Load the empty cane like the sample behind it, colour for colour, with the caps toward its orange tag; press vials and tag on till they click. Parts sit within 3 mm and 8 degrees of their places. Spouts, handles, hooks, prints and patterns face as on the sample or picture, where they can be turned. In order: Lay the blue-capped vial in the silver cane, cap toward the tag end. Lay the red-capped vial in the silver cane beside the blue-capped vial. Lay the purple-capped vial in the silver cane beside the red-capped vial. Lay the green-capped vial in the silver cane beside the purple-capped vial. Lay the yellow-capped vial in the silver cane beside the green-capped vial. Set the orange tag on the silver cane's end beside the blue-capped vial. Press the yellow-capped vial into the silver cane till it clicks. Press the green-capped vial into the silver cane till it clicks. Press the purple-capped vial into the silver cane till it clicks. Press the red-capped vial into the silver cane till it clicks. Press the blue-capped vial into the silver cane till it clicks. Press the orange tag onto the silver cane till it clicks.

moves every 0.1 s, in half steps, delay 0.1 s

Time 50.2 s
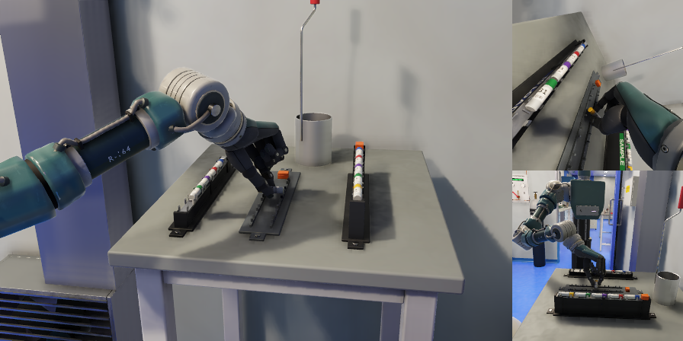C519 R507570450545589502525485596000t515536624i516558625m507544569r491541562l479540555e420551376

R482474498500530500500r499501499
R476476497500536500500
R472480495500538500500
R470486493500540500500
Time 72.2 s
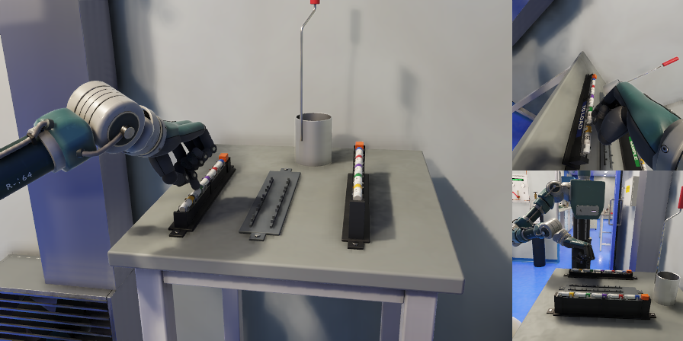C519 R478568447540588525519465592000t521544581i517548625m506544575r490540566l478538560e398552359

R498552500
R498546502
R500526504
R502504506
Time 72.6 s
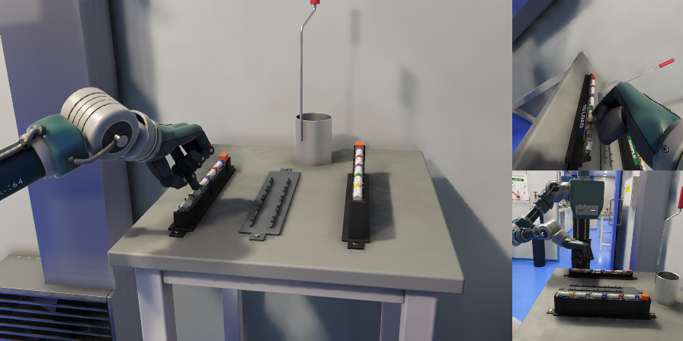C519 R478568446541587526519464591000t521544581i517551625m506544575r490540566l478538560e397552359

R500492506i501496499
R500484510
R501480526
R505484542i500501500
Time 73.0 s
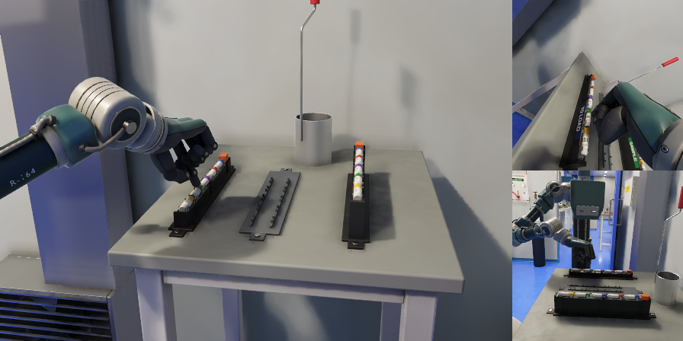C519 R479566449539589524520466592000t521544581i518547624m506544575r490540566l478538560e401552360

R507498550
R507508546
R501518530i499502501
R500524512i499502501
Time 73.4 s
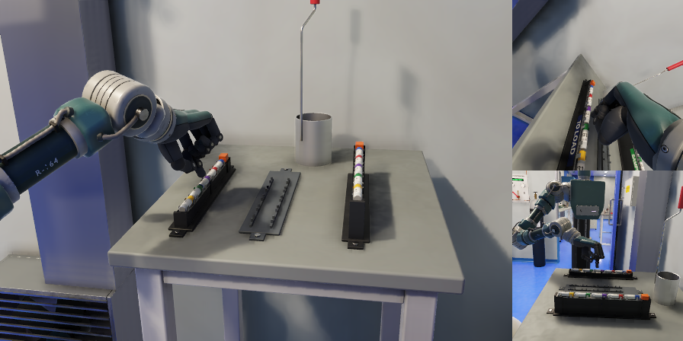C519 R481567457539589524520466592000t521544581i518546624m506544575r490540566l478538560e405555367

R498538504
R498550502
R498554502i500502501
R500548502i500502501
